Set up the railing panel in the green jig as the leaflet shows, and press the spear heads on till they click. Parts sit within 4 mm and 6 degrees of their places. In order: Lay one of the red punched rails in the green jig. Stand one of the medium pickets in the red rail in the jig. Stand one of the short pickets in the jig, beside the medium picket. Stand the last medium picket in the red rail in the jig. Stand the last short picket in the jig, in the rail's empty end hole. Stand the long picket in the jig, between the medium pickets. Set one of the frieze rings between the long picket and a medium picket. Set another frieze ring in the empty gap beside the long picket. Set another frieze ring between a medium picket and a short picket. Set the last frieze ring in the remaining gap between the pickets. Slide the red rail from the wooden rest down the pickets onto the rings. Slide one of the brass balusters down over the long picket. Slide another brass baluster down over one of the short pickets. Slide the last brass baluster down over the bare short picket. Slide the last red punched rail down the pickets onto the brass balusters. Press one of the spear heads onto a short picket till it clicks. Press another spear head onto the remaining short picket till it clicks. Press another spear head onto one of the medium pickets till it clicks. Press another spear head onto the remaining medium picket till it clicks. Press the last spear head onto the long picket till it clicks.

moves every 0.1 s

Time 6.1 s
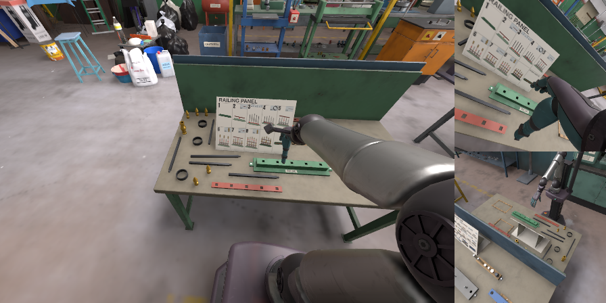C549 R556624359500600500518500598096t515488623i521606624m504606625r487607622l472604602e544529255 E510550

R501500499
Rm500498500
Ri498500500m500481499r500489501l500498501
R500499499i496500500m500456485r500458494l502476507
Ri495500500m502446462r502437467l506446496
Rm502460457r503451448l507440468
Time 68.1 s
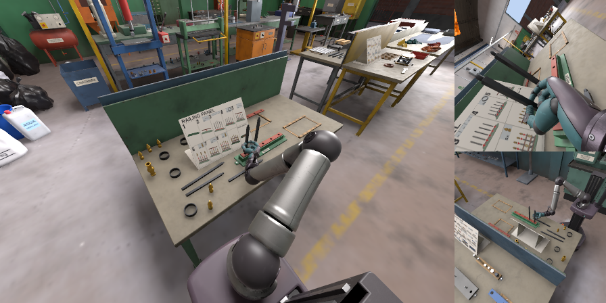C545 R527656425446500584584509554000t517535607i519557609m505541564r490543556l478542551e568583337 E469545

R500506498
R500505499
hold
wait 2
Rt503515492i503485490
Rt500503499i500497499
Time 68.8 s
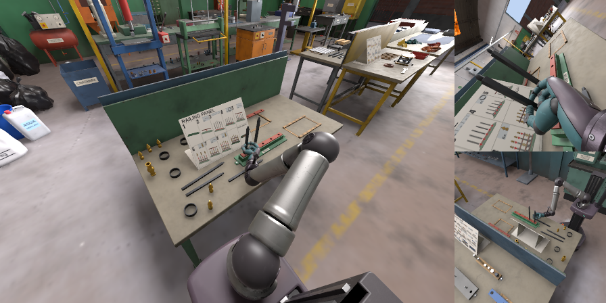C545 R527658425446500584584509554000t516535607i518557609m505541564r490543556l478542551e568584338 E469545

Rt500498500i500502500
Rt500496501i500504500
Rt500493500i499510499m500500502r500499501l500499501
Rt500491500i499509499m501501505r500499502l501497503
Rt501496499i499505499m501502507r500498506l500499504
Rm500502507r500499504l501499503
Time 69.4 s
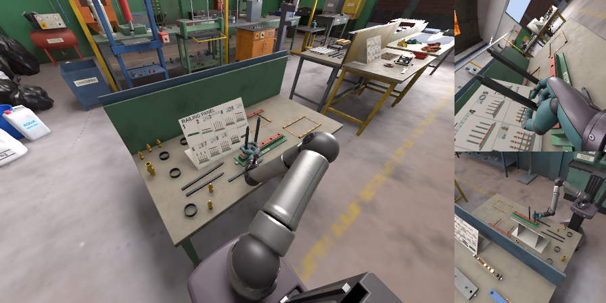C545 R527658425446501584584509554014t517526607i517567608m506542568r490541559l478540553e568584338 E469545

Rt501502500m500502505l501500505
Rt500501500m500501503r500498503
Rr500498503l500500504
Rr500499503l500500502
Rm500500501
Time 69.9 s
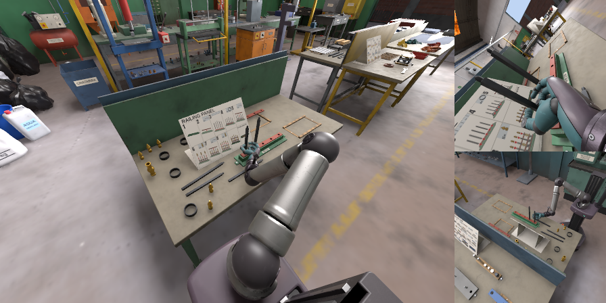C545 R527658425446501584584509554013t517527606i517567608m506543574r490539564l478539559e568584338 E469545

Rr500501501
R500499498t499491501i499509500r500501501
R501499496t497485508i498517509r500501501
R504499492t497484510
R507499487500501500500i499509506
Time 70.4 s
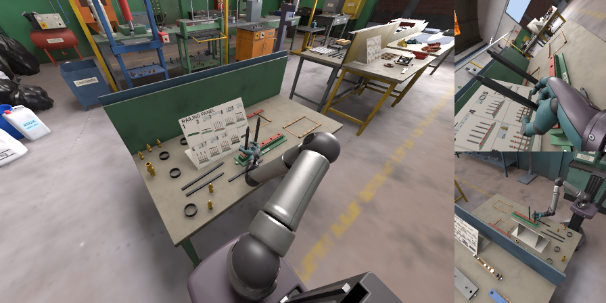C545 R528658423446501584584509554037t514512615i515583616m506543574r490540566l479539559e569584338 E469545

R510498481499502498500
R512496476497505496500
R513494473493508493500t501499500
R512492472489512490500
R509492474484514486500
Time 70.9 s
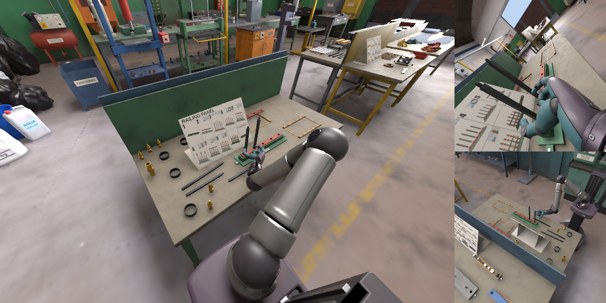C545 R533656414456513589590506544041t515509617i515585617m506543574r490540566l479539559e568577334 E469545

R504493477479515484500
R501495480474515482500
R498497484471513482500e457455487
R496501487468510482500e457460485
R494505490467505483500e461467486
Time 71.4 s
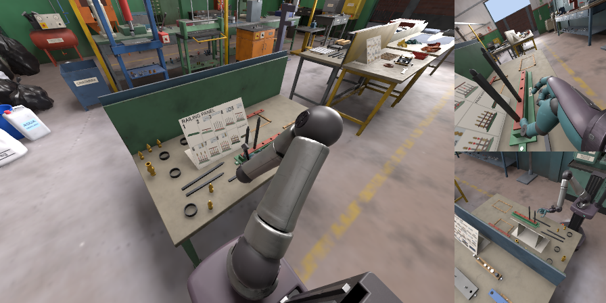C545 R535657406482556581596494526041t515508617i515585617m506543574r490540566l479539559e553558329 E469545

R491508493466501484500e464473488
R490510495466496485500e470481492
R489514497465492485500e477489498
R489517499465488486500e484497504
R489520502466486487500
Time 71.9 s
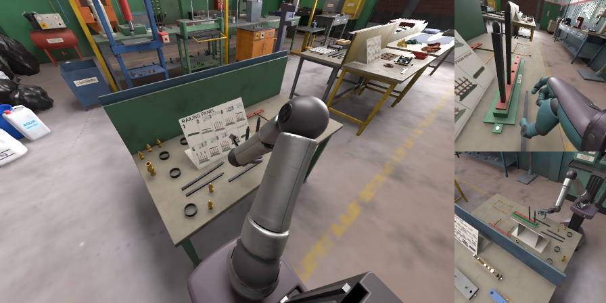C545 R531664403493590542591489539041t515508617i515585617m506543574r490540566l479539559e541551326 E469545

R488521503468485490500
R489521504472486492500
R490519503476488494500
R492516503481490495500
R494511502487493497500
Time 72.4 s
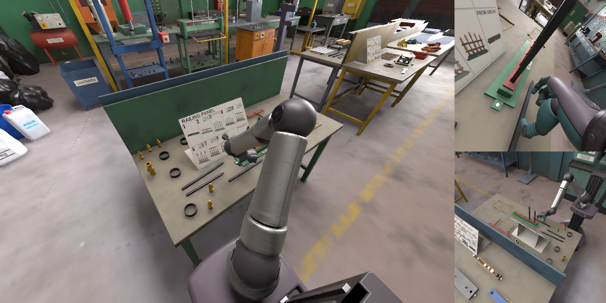C545 R527673403499600508583497556041t515508617i515585617m506543574r490540566l479539559e540556333 E469545

R496507501492496498500
R498502500496498499500
hold
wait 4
R501500500
hold
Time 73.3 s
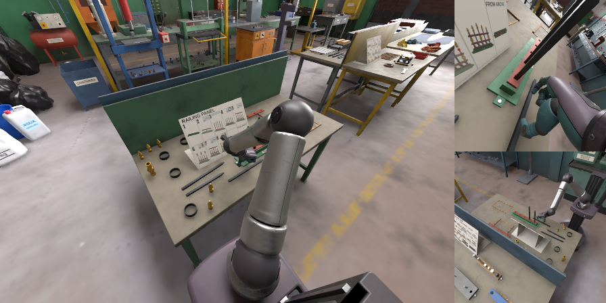C545 R526674404500600500580500560041t515508617i515585617m506543574r490540566l479539559e540558335 E469545

hold
hold
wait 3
R501503499
R501507499
R501514499
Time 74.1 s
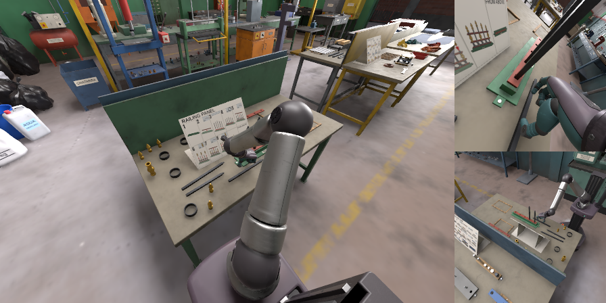C545 R527676404500600500580500560041t515508617i515585617m506543574r490540566l479539559e540559336 E469545

R501519499501500500500
R501522499
R500521499
R500517499
R500512499
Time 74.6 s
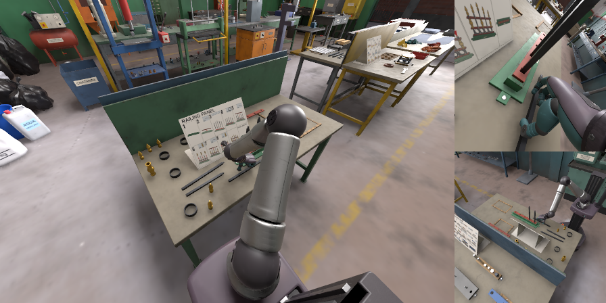C545 R527685404500600501580499560041t515508617i515585617m506543574r490540566l479539559e539563340 E469545

R501507499
R500504499
hold
hold
hold
R502499497
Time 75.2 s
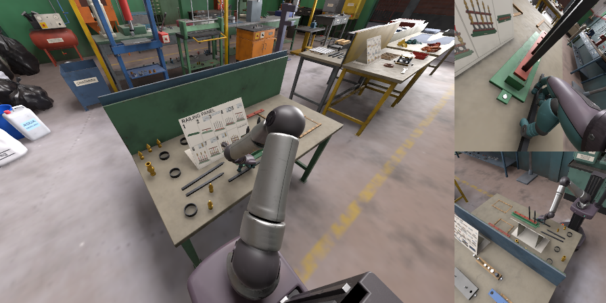C545 R527686404500600501580499560041t515509617i515585617m506543574r490540566l479539559e539565342 E469545

R504499494
R508499489
R511500484e507495493
R514500481e509494492
R515500480e509494491
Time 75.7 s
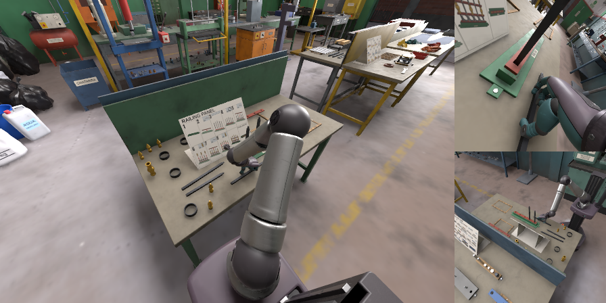C545 R531686399500600501580499560041t516509617i515585617m506543574r490540566l479539559e541563339 E469545

R512499483
R509500488t499501499
hold
R502500497
hold
hold
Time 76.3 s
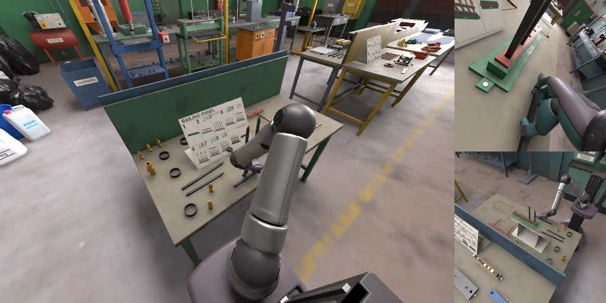C545 R534686395500600501580499560040t515510616i515585617m506543574r490540566l479539559e543561337 E469545

Rt500499501
R500499499
R500496499
R500492499
R500485498500501500500
R501478498501502500500
